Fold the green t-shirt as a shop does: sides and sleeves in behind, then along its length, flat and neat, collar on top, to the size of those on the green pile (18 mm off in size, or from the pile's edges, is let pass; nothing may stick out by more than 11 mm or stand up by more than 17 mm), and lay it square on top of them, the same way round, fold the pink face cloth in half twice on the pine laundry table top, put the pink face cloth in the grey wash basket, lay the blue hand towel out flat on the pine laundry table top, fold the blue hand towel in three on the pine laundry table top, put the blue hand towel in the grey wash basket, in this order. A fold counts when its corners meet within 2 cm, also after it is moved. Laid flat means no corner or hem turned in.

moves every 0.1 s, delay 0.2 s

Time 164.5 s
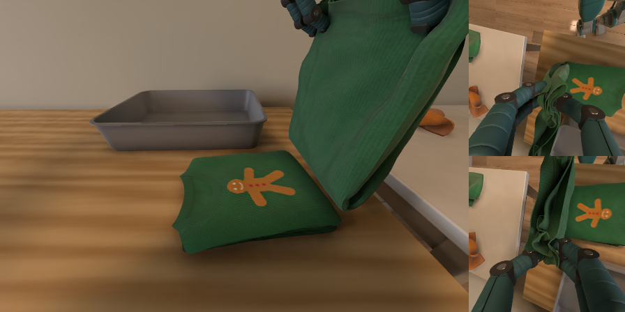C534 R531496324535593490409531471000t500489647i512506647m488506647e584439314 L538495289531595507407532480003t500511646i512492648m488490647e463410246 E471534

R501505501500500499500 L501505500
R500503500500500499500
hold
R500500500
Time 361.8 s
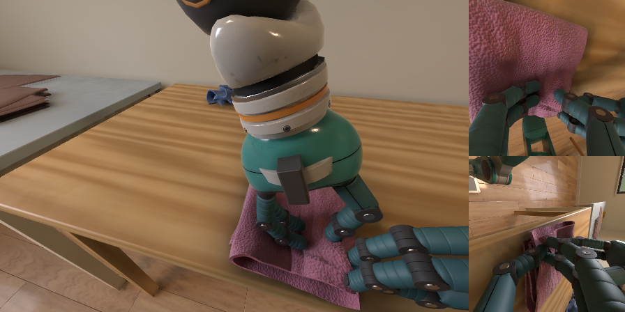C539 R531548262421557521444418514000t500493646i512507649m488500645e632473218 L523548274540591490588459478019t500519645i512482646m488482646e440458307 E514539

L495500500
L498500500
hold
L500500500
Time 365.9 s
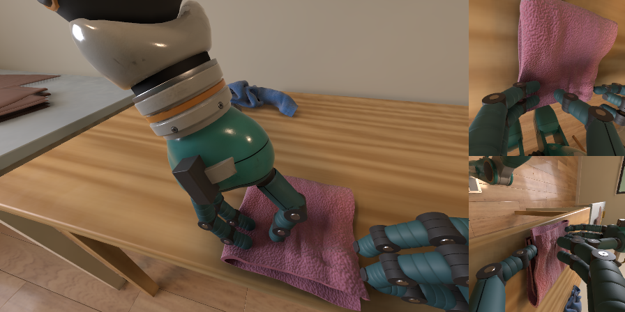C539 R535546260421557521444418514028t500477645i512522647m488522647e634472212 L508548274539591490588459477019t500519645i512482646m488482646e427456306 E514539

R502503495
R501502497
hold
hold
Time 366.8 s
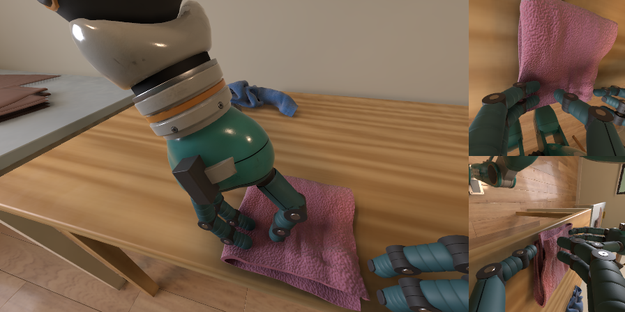C539 R536548257421557521445418514028t500477645i512522647m488522647e634473209 L508548274539591490588459477019t500519645i512482646m488482646e427456306 E514539

R495505495
R494506496e498501510
R492506498e497500515
R492505500e496499517
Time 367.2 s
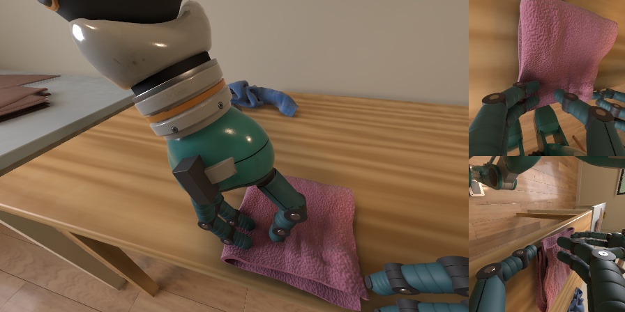C539 R534550255421557521445418514028t500477645i512522647m488522647e634473211 L508548274539591490588459477019t500519645i512482646m488482646e427456306 E514539

R491503501
R491502502
R489501503
R490501503e489488533
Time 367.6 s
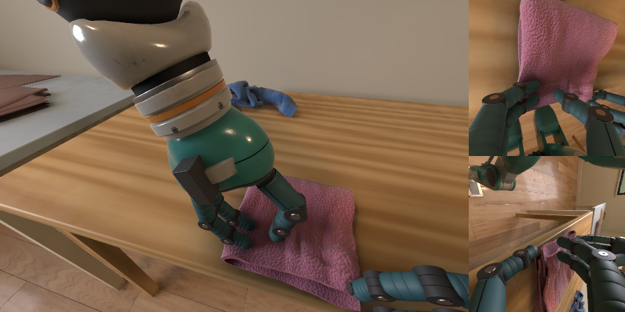C539 R530552254421557521445418514026t500479645i512522647m488522647e631471221 L508548274539591490588459477019t500519645i512482646m488482646e427456306 E514539

R493501503t500497501e491492523
R495501501e493495516
R497500501t500496501e496498509
Rt500496501e499501502
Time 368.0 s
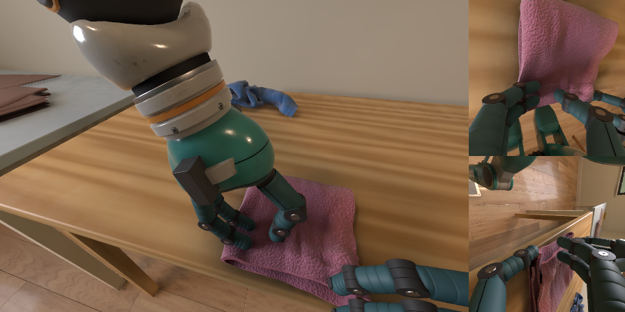C539 R527552255421557521444418514026t500479645i512522647m488522647e627467232 L508548274539591490588459477019t500519645i512482646m488482646e427456306 E514539

Rt500495501
hold
hold
R499501501
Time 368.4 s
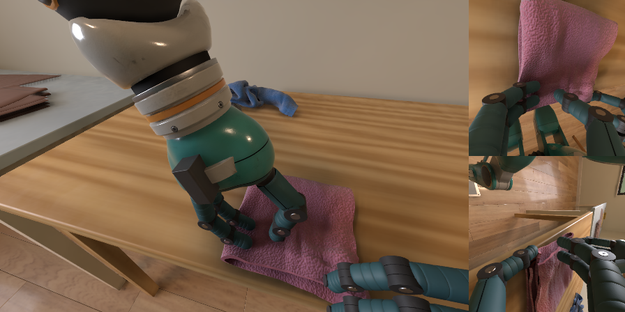C539 R526551256421558521444418514027t500478645i512522647m488522647e627467233 L508548274540591490588459477019t500519645i512482646m488482646e427456306 E514539

R498500502t500495502
R497499503
R496498504t500495502
R496497505
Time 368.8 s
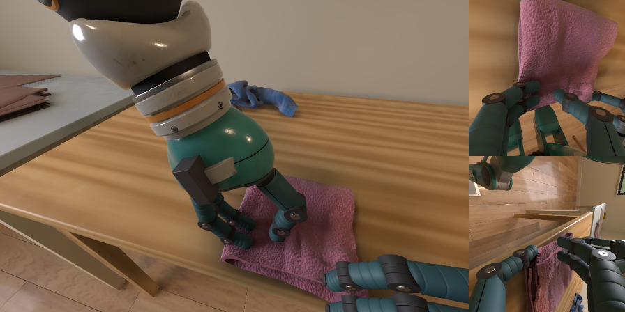C539 R526551256421558520444418514028t500477646i512522647m488522647e626466234 L508548274539591490588459477019t500519645i512482646m488482646e427456306 E514539

R496498506
R496498505t500498500
R497498504
R499499503t500502499
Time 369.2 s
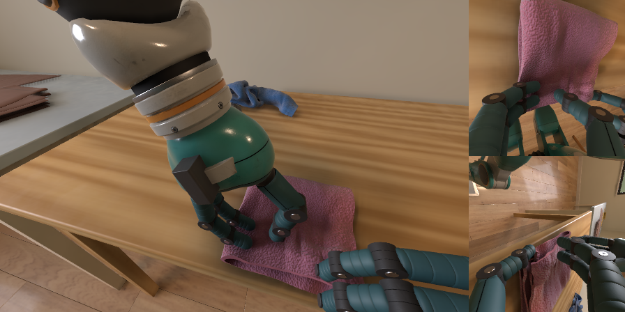C539 R524550258421558520444418514031t500474647i512522647m488522647e625465237 L508548274539591490588459477019t500519645i512482646m488482646e427456306 E514539

Rt500503499
Rt500503499
hold
hold
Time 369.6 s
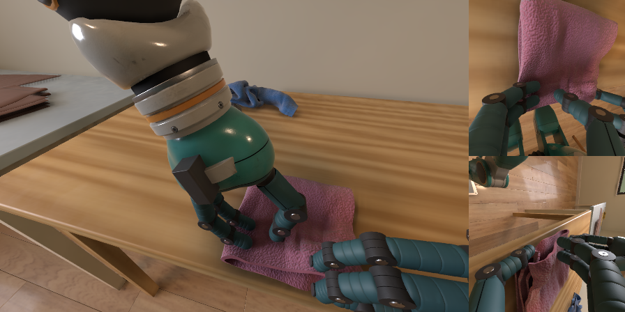C539 R524550259421557521444418514029t500476646i512522647m488522647e625465237 L508548274539591490588459477019t500519645i512482646m488482646e427456306 E514539

R500499500t500501500
R501498500
R503497500
R504496500
R504495499
R504495500
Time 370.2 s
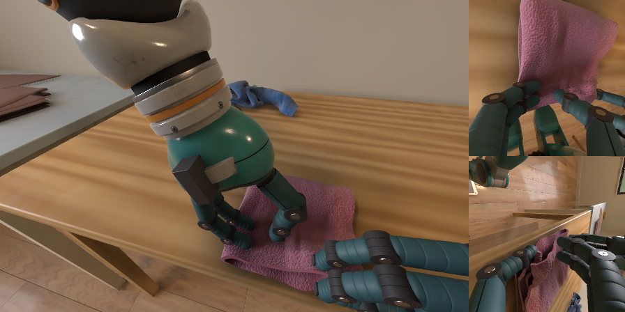C539 R525549259421558521444418514028t500477646i512522647m488522647e626464235 L508548274539591490588459477019t500519645i512482646m488482646e427456306 E514539

R503496501
R503497501
R502498500
R501499500
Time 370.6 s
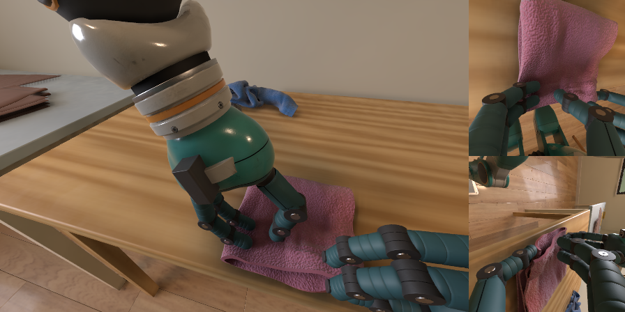C539 R526547259421557521444418514028t500477646i512522647m488522647e628464231 L508548274539591490588459477019t500519645i512482646m488482646e427456306 E514539

hold
hold
hold
R501499500
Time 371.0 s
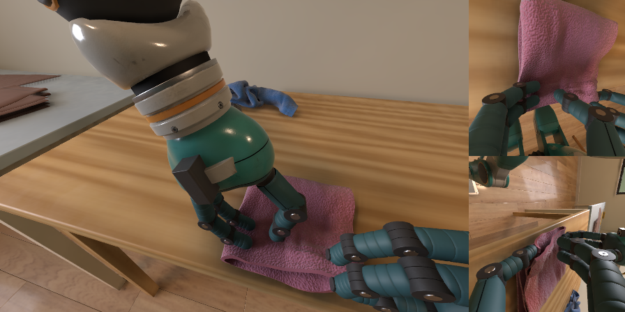C539 R527546259421558521444418514028t500477646i512522647m488522647e628464230 L508548274539591490588459477019t500519645i512482646m488482646e427456306 E514539

R503499500
R503499501
R504499502
R503500503
R502500504
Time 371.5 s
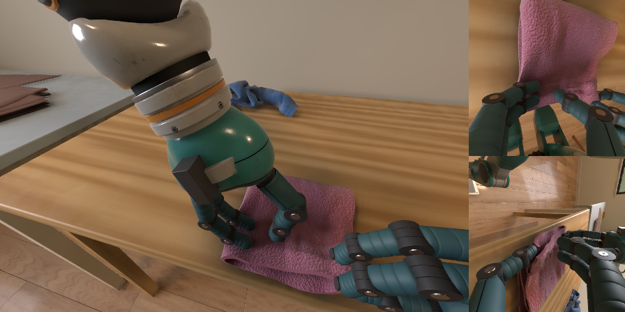C539 R528546260421557520444418514028t500477646i512522647m488522647e630466226 L508548274539591490588459477019t500519645i512482646m488482646e427456306 E514539

R500500505
R500501506
R500501505
R500501504
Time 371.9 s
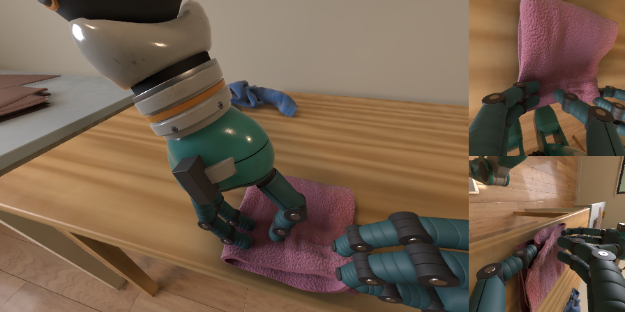C539 R529546262421557521444418514028t500477646i512522647m488522647e630468225 L508548274539591490588459477019t500519645i512482646m488482646e427456306 E514539

R500501503
hold
hold
hold
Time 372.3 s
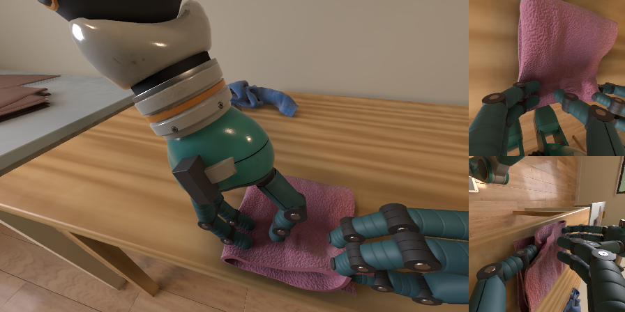C539 R529546263421557521444418514028t500477646i512522647m488522647e630469224 L508548274539591490588459477019t500519645i512482646m488482646e427456306 E514539

R501501500t500505500i500495500m500495500
R501502500
R501503500t500505500i500495500m500495500
R501503501t500505500i500495500m500495500
R501504501t500505500i500495500m500495500
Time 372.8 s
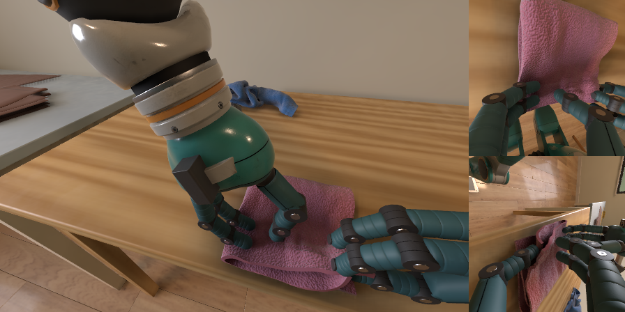C539 R529547263421557521444418514019t500482645i512518647m488518647e630470224 L508548274539591490588459477019t500519645i512482646m488482646e427456306 E514539

R501504501t500505500i500495500m500495500
R502503500t500505500i500495500m500495500
R502502499t500505500i500495500m500495500
R502502500t500505500i500495500m500495500
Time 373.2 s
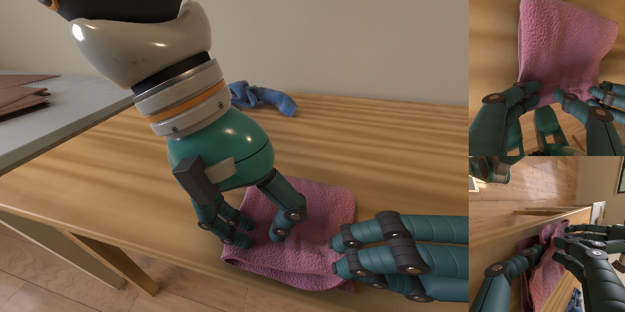C539 R530549263421557521444418514008t500488645i512513647m488513647e631472222 L508548274539591490588459477019t500519645i512482646m488482646e427456306 E514539

R501502500t500505500i500494500m500495500
Rt500505500i500494500m500494500
Rt500506499i500493499m500494499
Rt500502499i500492499m500492499
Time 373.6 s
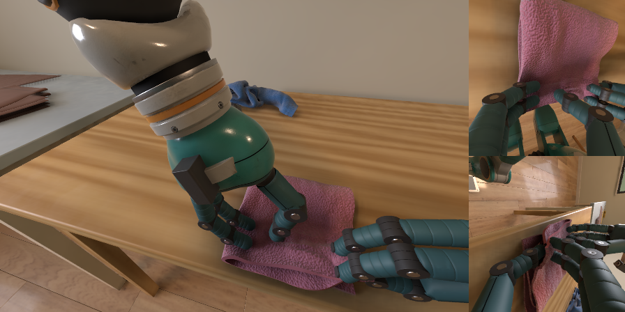C539 R530549263421557521444418514002t500491646i512510647m488510647e631473222 L508548274539591490588459477019t500519645i512482646m488482646e427456306 E514539

Ri500492499m500492499
Rt500504498i500494498m500494498
Rt500509497i500494497m500495497
Rt500513495i500492496m500493496
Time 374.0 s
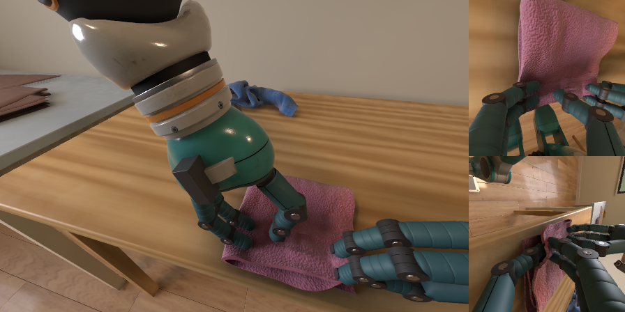C539 R530549263421557521444418514000t500489647i512506649m488507649e631473222 L508548274539591490588459477019t500519645i512482646m488482646e427456306 E514539

Rt500515494i500491495m500491495
hold
R501500500 L500496499
R501499500 L499489498
R502497500 L499487497499500501500
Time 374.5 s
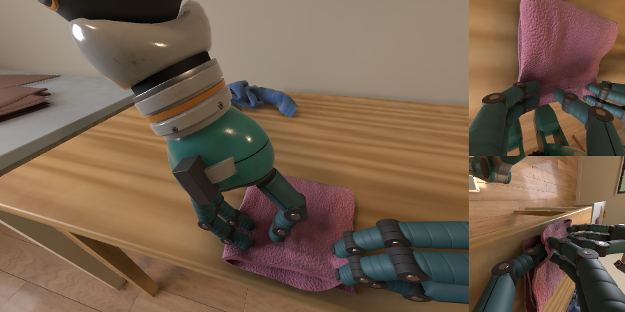C539 R530549263421557521444418514000t500491647i512507648m488508648e631473221 L508547274539591490588459477019t500519645i512482646m488482646e427456306 E514539

R502496499 L498488496496500501500
R502497499 L497490494494501501500
R502498499 L496493493493502502500e501487498
R503499499 L495495492492502502500e501489498
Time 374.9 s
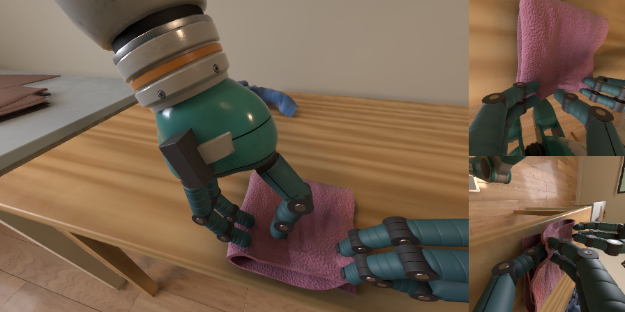C539 R531548263421557521444418514000t500491647i512507648m488508648e632472220 L507542272538591485589459479019t500519645i512482646m488482646e425451305 E514539

R505499498 L494497491492502502500e498494499
R504499498 L494498492493501502500e497498499
R503499498 L495499493494501501500e497500499
L496499495496501501500e497501500
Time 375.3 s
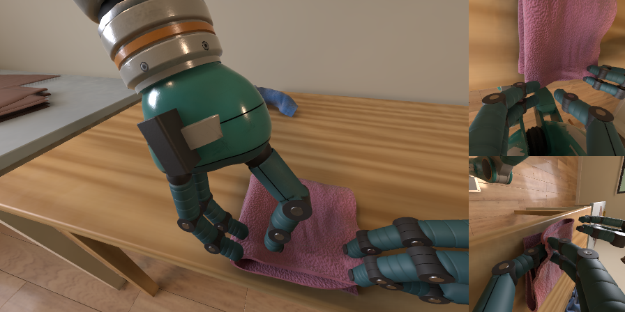C539 R533548262421557521444418514000t500491647i512507648m488508648e632473217 L505541268535590474590460481019t500519645i512482646m488482646e425448305 E514539

Le499502500
hold
hold
hold
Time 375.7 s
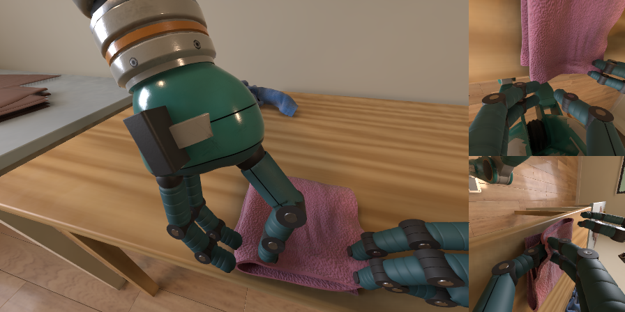C539 R533547262421557521444418514000t500491647i512507648m488508648e632473216 L504540267534589471590460482019t500519645i512482646m488482646e424448304 E514539

hold
L499500500500500498500t500504500i500496500m500496500
L497500500500499496500
L494501501501499494500t500504500
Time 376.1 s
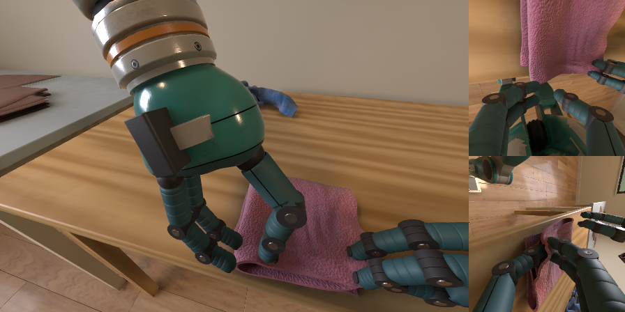C539 R533548262421557521444418514000t500491647i512507648m488508648e632473216 L504541267535589470589459482020t500519645i512482646m488482646e424449304 E514539

L493501502501499493500
L493501501501498491500
L493501501501498490500
L492501500501498490500
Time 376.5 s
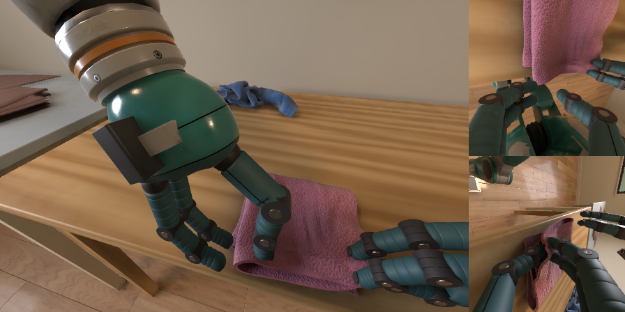C539 R533548262421557521444418514000t500491647i512507648m488508648e632473216 L501541267547584473584448483028t500523645i512478646m488478646e415451303 E514539

L493501501501498489500
L495503500501498489500
L496504500501498490500
L497506500501498490500
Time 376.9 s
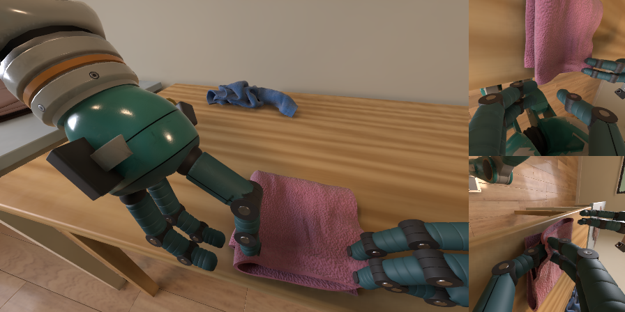C539 R533548262421557521444418514000t500491647i512507648m488508648e633473216 L498542267560576476575436484028t500523645i512478646m488478646e403457298 E514539

L497508500501498489500
L497510501501498489500
L498511500501498489500
L502512499500499490500
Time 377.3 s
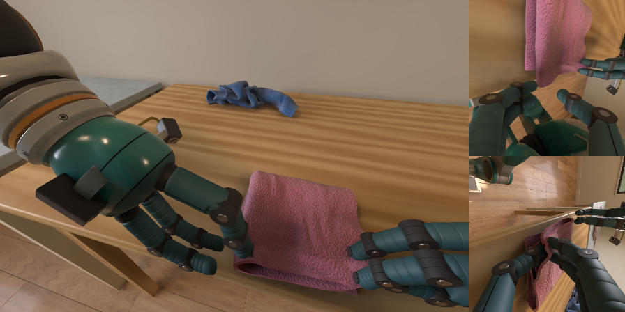C539 R533548262421557521444418514000t500491647i512507648m488508648e633473216 L497545268572566479564425485028t500523645i512478646m488478646e394466293 E514539

L506513498500499492500
L512509497500499495500
L516504496500500497500
L515501496
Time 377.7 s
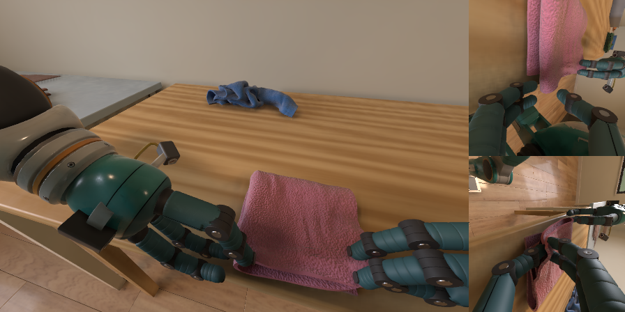C539 R533548262421557521444418514000t500491647i512507648m488508648e633473216 L501550267579558480556418486028t500523645i512478646m488478646e390478290 E514539

L512500497
L506500498
hold
L500500500
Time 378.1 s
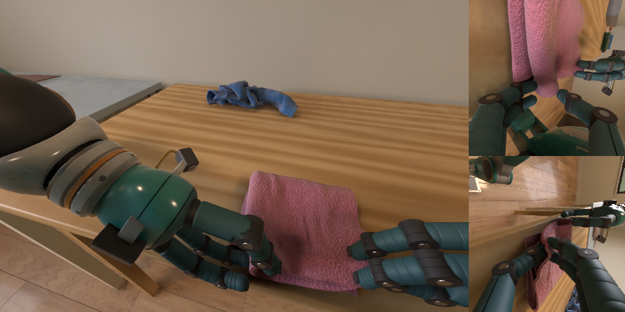C539 R533548262421557521444418514000t500491647i512507648m488508648e632473216 L505550266579558480556418485028t500523645i512478646m488478646e393484290 E514539

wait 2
L500498500
L500496501
L501495502
L501496503
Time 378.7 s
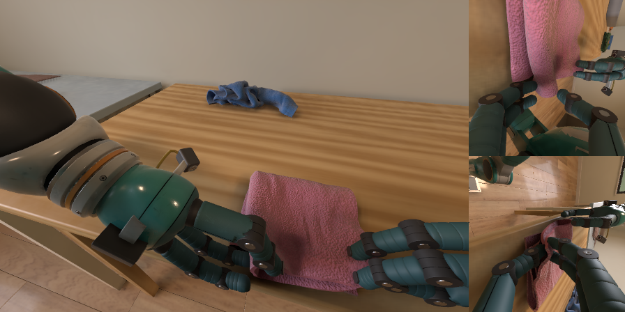C539 R533548262421557521444418514000t500491647i512507648m488508648e632473216 L505549266579558480556418486028t500523645i512478646m488478646e393483290 E514539

L502497505
L503497506
L503498505
L502499504
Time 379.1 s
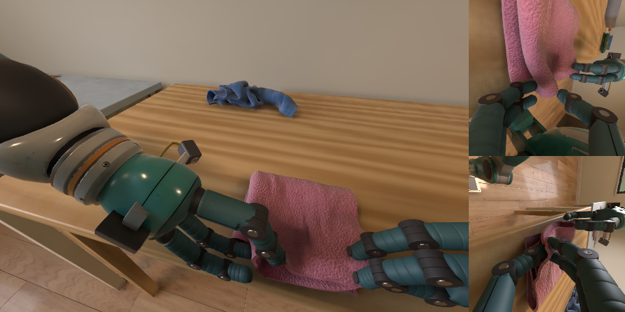C539 R533548262421557521444418514000t500491647i512507648m488508648e632473216 L506547268579557480556418486028t500523645i512478646m488478646e394481292 E514539

L502500502
hold
L500500500
hold
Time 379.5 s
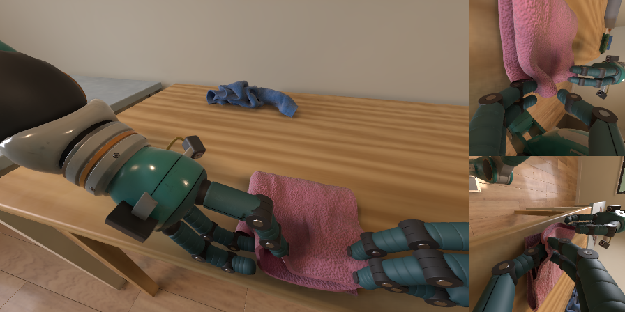C539 R533548262421557521444418514000t500491647i512507648m488508648e632473216 L507547269579558480556418486028t500523645i512478646m488478646e395480293 E514539

Lt500496500i500504500m500503500
L499500500m500504500
L498501501t500495500i500504500
L498501501t500495500i500504500m500504500
L498501501t500495500i500504500m500504500
L497501501t500495500i500504500m500504500
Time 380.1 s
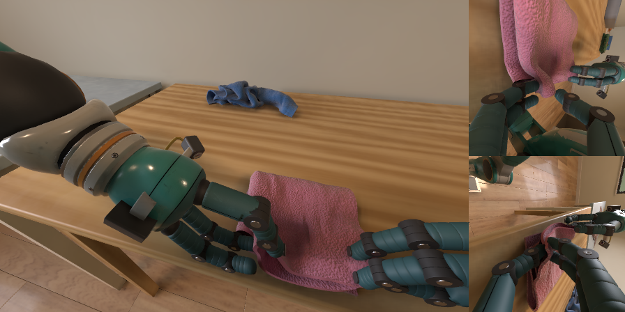C539 R533548262421557521444418514000t500491647i512507648m488508648e632473216 L506547269579557480556418486020t500519645i512482646m488482646e395479292 E514539

L497501501t500495500i500505500m500504500
L498502501t500495500m500504500
L499502500t500495500i500505500m500504500
L499502500t500495500i500505500m500504500
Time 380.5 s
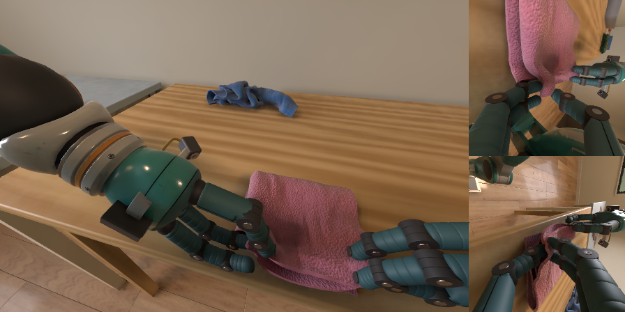C539 R533548262421557521444418514000t500491647i512507648m488508648e632473216 L505548269579557480556418486010t500513645i512487646m488486646e394478292 E514539

L499502500t500495500i500505500m500504500
Lt500495500i500505500m500504500
L499501500t500494499i500506499m500504500
Lt500493499i500507499m500504500
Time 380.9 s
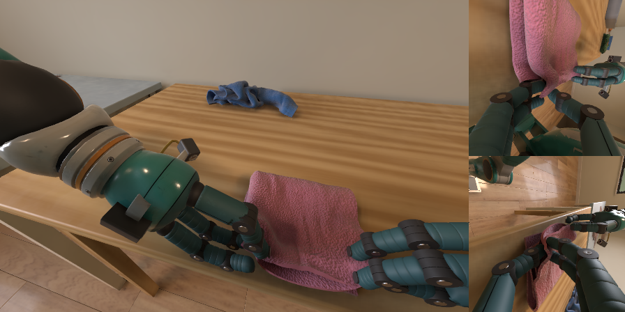C539 R533548262421557521444418514000t500491647i512507648m488508648e632473216 L505549269579557480556418486001t500509646i512490647m488491646e394479292 E514539

Lt500497499i500505499m500504500
Lt500498499i500503499m500505500
Lm500505500
Lm500505500
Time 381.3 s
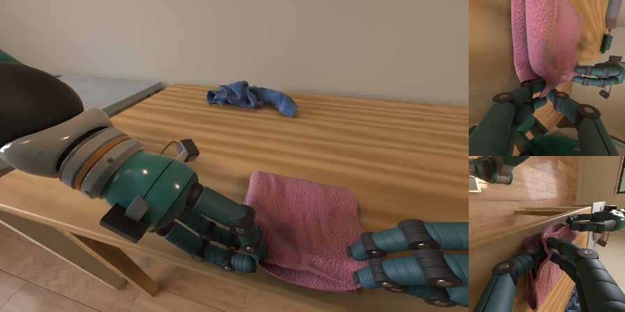C539 R533548262421557521444418514000t500491647i512507648m488508648e632473216 L504549269579557480556418486000t500508647i512490648m488495646e394479292 E514539

Lt500494497i500506497m500501499
L500499500t500490496i500509497m500502498
R500498500 L500498500t500487495i500511496m500504497
R500496501 L499496500t500488495
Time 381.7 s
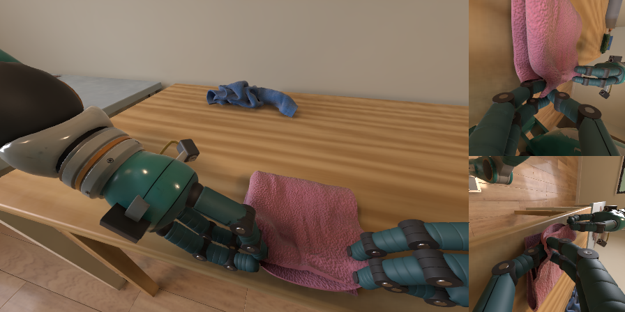C539 R533548262421557521444418514000t500491647i512507648m488508648e632473216 L504549269579557480556418486000t500508646i512490648m488498646e394478292 E514539

R501494501 L498493501
R501492502 L498491501
R501491502 L498491501
R500491502 L497491502
